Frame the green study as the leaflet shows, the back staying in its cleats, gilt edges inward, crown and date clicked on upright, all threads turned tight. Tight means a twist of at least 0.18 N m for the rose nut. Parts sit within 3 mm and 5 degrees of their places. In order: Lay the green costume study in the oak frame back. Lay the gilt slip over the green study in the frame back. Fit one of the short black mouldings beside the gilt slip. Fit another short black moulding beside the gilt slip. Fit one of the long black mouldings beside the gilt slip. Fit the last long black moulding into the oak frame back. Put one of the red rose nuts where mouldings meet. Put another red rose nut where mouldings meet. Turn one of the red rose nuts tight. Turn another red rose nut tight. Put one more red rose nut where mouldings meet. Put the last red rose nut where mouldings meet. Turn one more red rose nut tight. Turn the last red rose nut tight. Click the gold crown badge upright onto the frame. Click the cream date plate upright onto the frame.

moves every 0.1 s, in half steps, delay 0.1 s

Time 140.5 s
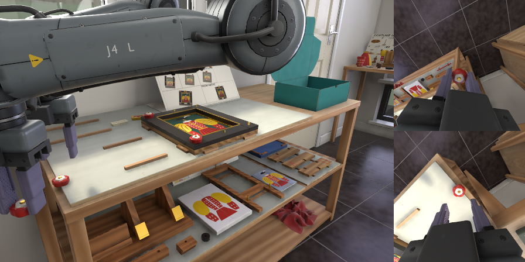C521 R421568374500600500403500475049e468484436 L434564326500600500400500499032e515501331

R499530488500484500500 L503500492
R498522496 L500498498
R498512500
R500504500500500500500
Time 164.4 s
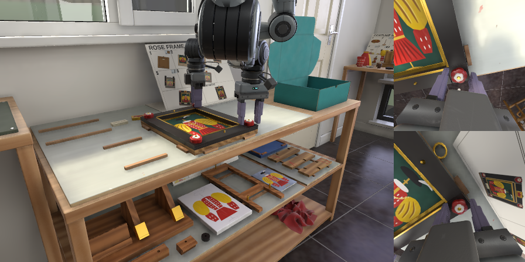C521 R494572502500600500458500591046e571497507 L538572447499600499590501543046e511501363

R502502500500398500500 L502500500502400500500
R502502501500398498500 L502500501502398500500
R500500500500400498500 L500500500500398502500
R500500498498400500500 L498500499500400502500
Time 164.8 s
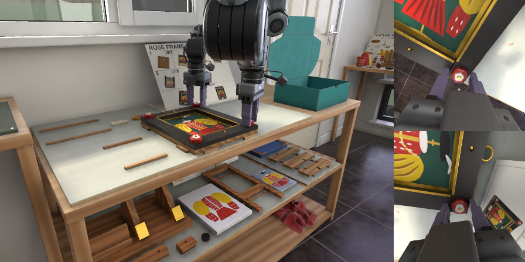C521 R495572501500600501406500534046e566492522 L538572447499600500534501594046e514501362

R500500500498398500500 L500500500500400500500
R500500502500398500500 L502500501500398500500
R500500500500400500500 L500500502500398502500
R500500500498400500500e482480529 L498500500500400502500
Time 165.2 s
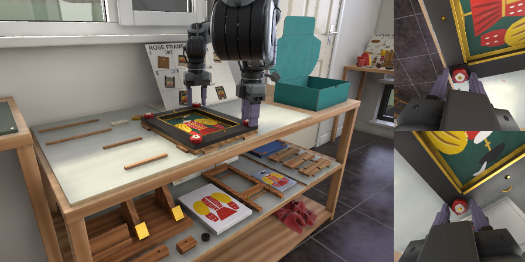C521 R495572502500600500409500458046e562486532 L538572447500600499457500590046e517501363

R500498500498398500500 L500500500502400501500e514498505
R501500498500396500500 L500500500502398501500
R500500500500398500500 L500500500500398500500
R500500500500406500500 L500500500500406500500
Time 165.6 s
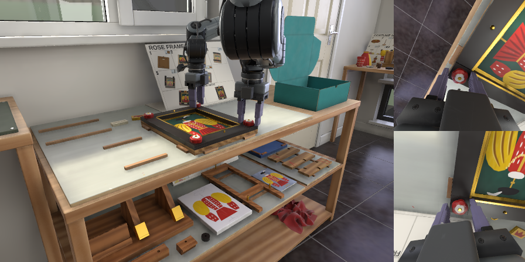C521 R495572501500600500466500406046e557481538 L538572447500600500406500534046e522501365

R500500502500442500500 L500500500500442500500
R500500498500480500500
hold
R500500500500500500476 L500500500499502502476
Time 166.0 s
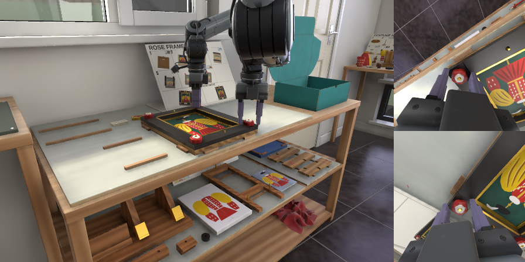C521 R494572501500600500491500400046e555480540 L538572447500600500400500508046e525501366

hold
L500500502500500500500
hold
hold
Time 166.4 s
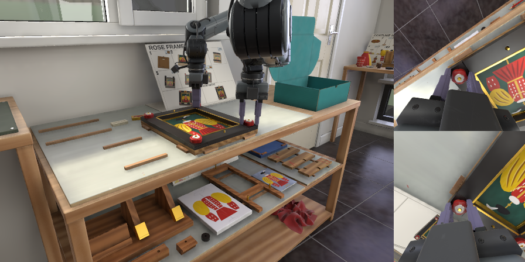C521 R495572502500600500491500400032e556480540 L538572447499600500400499508032e525501367

hold
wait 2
R500500500500546500500 L502500500500546500500
R500500500500590500500 L502500500500590500500
R500500500500604500500e524524471 L502498500500606498500
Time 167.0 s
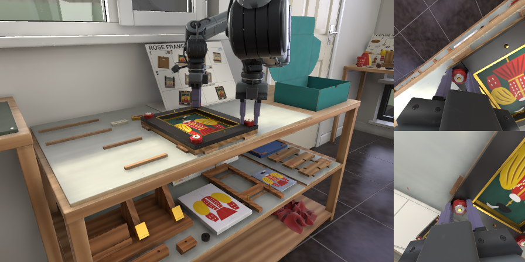C521 R495572502500600500468500405032e557481538 L538572447499600500405499532032e522501365

R500498500500606500500 L502498500500606498500
R500498500500606500500 L501498498498606499500
R498498500500606500500 L501498498498606499500
R498498500500606500500e523526459 L502498500498606499500
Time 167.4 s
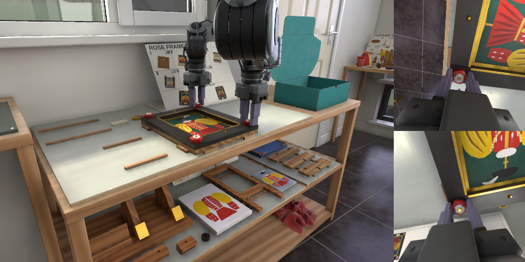C521 R495572501500600500409500458032e562487531 L538572447499600500457500591032e516501363

R496498501500606500500 L501498498498606499500
R496498501500604500500 L501498498498606500500
R496498501500606500500 L501498498498606500500
R496498501500606500500e521526441 L501498498498606499500
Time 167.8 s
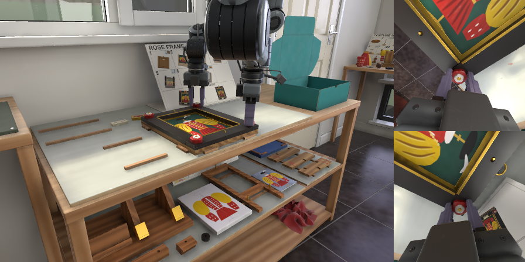C521 R495572501500600500407501536032e567492521 L538572448499600500536500593032e513501362

R496498501500606500500 L501498498498606499500
R496498501502606500500 L501500498498606500500
R496498501502606500500 L501500498498606500500
R496498501500606502500 L501498496498606500500e488500519
